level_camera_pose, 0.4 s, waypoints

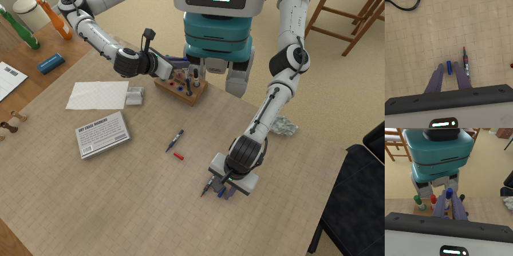R -69 576 550, 55 62 56, 71 0 -70, 16. L 54 706 98, -16 96 -22, -82 -1 57, 32. Camera 1598, -6 90 43, 100 7 0
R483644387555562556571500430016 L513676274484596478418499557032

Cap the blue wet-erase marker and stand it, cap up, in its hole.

R482651387555562556571500430000 L513678275484596478418499557032
